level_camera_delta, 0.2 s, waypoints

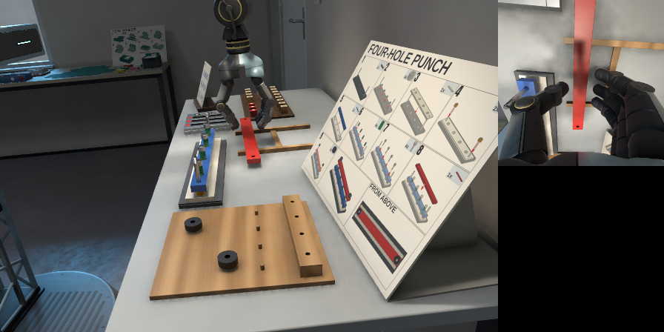R -28 294 972, 4 100 0, 100 -4 8, 44, tips 0 -35 176, 30 32 178, 0 33 178, -30 33 178. Base. Camera 360, -3 40 91, 100 8 0

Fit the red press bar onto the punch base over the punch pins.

R500520499501501497501t500499500i500501500m500500500r500500500 B500500500
